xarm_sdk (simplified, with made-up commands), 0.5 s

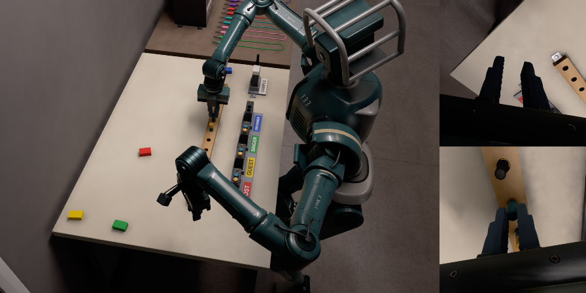R 429 -111 919, 0 -1 -100, -100 -1 0, 13. L 382 409 1055, 1 0 -100, 58 -82 1, 23. Base. Camera 217 989 1995, 11 -65 -75, -98 -18 1
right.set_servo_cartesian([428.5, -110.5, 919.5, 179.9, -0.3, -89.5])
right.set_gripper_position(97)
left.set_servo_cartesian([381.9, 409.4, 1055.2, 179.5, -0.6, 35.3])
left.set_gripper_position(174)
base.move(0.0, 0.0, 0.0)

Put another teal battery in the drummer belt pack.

right.set_servo_cartesian([392.1, -118.3, 981.4, 179.8, -0.3, -89.5])
right.set_gripper_position(0)
